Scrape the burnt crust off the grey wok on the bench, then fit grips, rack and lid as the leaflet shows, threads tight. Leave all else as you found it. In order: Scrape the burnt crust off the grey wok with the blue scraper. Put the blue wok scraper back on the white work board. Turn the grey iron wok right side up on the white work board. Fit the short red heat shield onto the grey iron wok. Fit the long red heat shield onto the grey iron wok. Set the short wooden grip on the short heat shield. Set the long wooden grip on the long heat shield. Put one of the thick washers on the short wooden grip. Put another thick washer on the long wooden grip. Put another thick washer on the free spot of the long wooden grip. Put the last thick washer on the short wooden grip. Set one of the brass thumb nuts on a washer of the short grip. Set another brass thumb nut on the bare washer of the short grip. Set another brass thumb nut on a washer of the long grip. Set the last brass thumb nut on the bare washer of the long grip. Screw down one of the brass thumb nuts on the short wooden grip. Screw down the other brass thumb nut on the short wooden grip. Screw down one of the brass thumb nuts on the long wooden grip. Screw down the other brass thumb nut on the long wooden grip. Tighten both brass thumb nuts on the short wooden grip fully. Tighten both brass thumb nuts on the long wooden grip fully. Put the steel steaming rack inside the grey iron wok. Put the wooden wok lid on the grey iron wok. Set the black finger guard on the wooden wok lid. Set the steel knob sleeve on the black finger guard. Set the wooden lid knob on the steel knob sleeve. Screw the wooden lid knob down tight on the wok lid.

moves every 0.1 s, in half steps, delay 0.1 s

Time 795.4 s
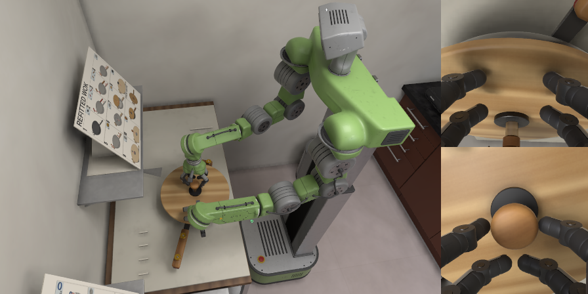C551 R474789437500600499400500509044t518470647i518530647m482511642r482488642e540734476 L478798404492586551401500483050t518533646i518467646m482467647r482533647e558746390

R484500496501390501500t500500499i500501500m500515504r500485504
R484500493500386500500t500502500i500499500m500509502r500491502
R487500491500386500500t500501500m500505501r500495501
R488498489499386501500m500503500 Li500497502
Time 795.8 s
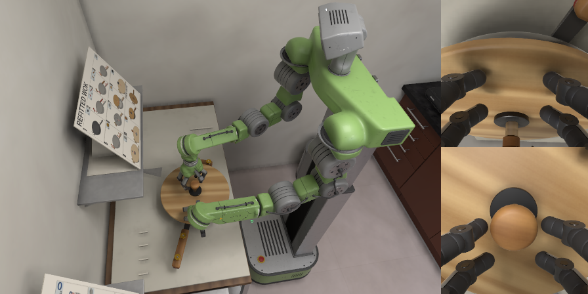C551 R471789436501600500422500437047t518469647i518532647m482528646r482471646e537736474 L478798404492586551401500483050t518533646i518466646m482467647r482533647e558746390

R492498485499384501500i500499500
R495498485499384501500r500499500
R499500483500384500500
R502502483500386500500
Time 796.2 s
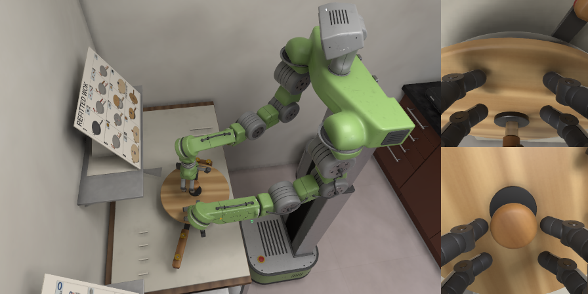C551 R469789432500600500502500400046t518469647i518531647m482530646r482470646e534739472 L478798404492586551401501483050t518533646i518466647m482467647r482533647e558746390

R505500483500386500500
R508498486499386501500 Li500498502
R512498487499386501500
R515500490500386500500
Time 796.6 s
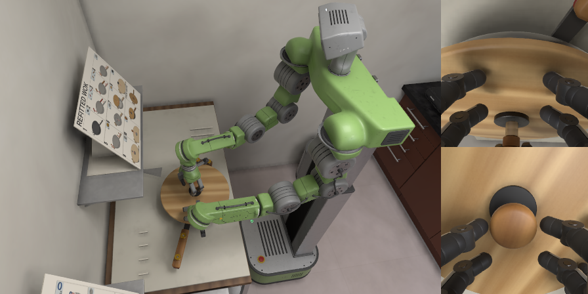C551 R471789429500600500574499433046t518469647i518531647m482531646r482469646e534742470 L478798404492586551401501483050t518533646i518467647m482467647r482533647e558746390

R518500492500384500500
R517500497499384501500
R518500501499384501500
R517500502500386500500 Li500498501
